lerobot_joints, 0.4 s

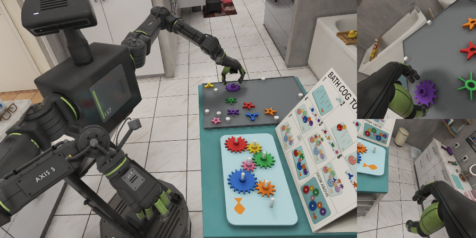R joints 98 72 -83 133 68 -86 68, 410 -266 182, -1 0 -100, 99 -13 -1, 45, tips 15 17 124, 24 76 125, 7 77 125, -10 40 66, -22 39 59. L joints 71 105 -88 121 51 -54 67, 346 519 50, -1 0 -100, -82 -57 1, 58, tips 14 -10 124, 24 -83 125, 6 -84 125, -10 -40 66, -21 -39 60. Torso joints 400. Base. Camera 685 -500 738, -43 64 -64, 88 46 -12
{"right_j1.pos": 98.4, "right_j2.pos": 72.1, "right_j3.pos": -83.0, "right_j4.pos": 133.4, "right_j5.pos": 68.0, "right_j6.pos": -85.6, "right_j7.pos": 68.3, "right_grip.pos": 47, "right_thumb_x.pos": 14.6, "right_thumb_y.pos": 16.5, "right_thumb_z.pos": 124.5, "right_index_x.pos": 23.7, "right_index_y.pos": 76.3, "right_index_z.pos": 125.0, "right_middle_x.pos": 6.6, "right_middle_y.pos": 76.6, "right_middle_z.pos": 125.4, "right_ring_x.pos": -9.9, "right_ring_y.pos": 40.0, "right_ring_z.pos": 66.0, "right_little_x.pos": -21.7, "right_little_y.pos": 39.0, "right_little_z.pos": 59.5, "left_j1.pos": 70.7, "left_j2.pos": 105.4, "left_j3.pos": -87.6, "left_j4.pos": 120.9, "left_j5.pos": 50.9, "left_j6.pos": -54.4, "left_j7.pos": 66.8, "left_grip.pos": 60, "left_thumb_x.pos": 14.4, "left_thumb_y.pos": -10.4, "left_thumb_z.pos": 123.9, "left_index_x.pos": 23.9, "left_index_y.pos": -82.9, "left_index_z.pos": 125.4, "left_middle_x.pos": 6.0, "left_middle_y.pos": -83.6, "left_middle_z.pos": 125.2, "left_ring_x.pos": -9.9, "left_ring_y.pos": -39.9, "left_ring_z.pos": 65.9, "left_little_x.pos": -21.5, "left_little_y.pos": -38.7, "left_little_z.pos": 59.9, "t1.pos": 400.3, "forward.pos": 0.0, "left.pos": 0.0, "turn_left.pos": 0.0}

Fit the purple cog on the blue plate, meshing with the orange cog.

{"right_j1.pos": 98.4, "right_j2.pos": 72.1, "right_j3.pos": -83.0, "right_j4.pos": 133.4, "right_j5.pos": 68.0, "right_j6.pos": -85.6, "right_j7.pos": 68.3, "right_grip.pos": 47, "right_thumb_x.pos": 14.7, "right_thumb_y.pos": 16.0, "right_thumb_z.pos": 123.9, "right_index_x.pos": 23.7, "right_index_y.pos": 76.7, "right_index_z.pos": 125.4, "right_middle_x.pos": 6.6, "right_middle_y.pos": 77.4, "right_middle_z.pos": 125.4, "right_ring_x.pos": -10.0, "right_ring_y.pos": 40.0, "right_ring_z.pos": 65.9, "right_little_x.pos": -21.5, "right_little_y.pos": 38.9, "right_little_z.pos": 59.4, "left_j1.pos": 69.5, "left_j2.pos": 104.4, "left_j3.pos": -89.7, "left_j4.pos": 120.0, "left_j5.pos": 48.0, "left_j6.pos": -52.2, "left_j7.pos": 69.3, "left_grip.pos": 33, "left_thumb_x.pos": 15.4, "left_thumb_y.pos": -23.4, "left_thumb_z.pos": 123.9, "left_index_x.pos": 23.9, "left_index_y.pos": -69.5, "left_index_z.pos": 125.5, "left_middle_x.pos": 6.0, "left_middle_y.pos": -70.2, "left_middle_z.pos": 125.3, "left_ring_x.pos": -10.0, "left_ring_y.pos": -39.8, "left_ring_z.pos": 65.8, "left_little_x.pos": -21.2, "left_little_y.pos": -38.8, "left_little_z.pos": 60.0, "t1.pos": 400.3, "forward.pos": 0.0, "left.pos": 0.1, "turn_left.pos": 0.0}
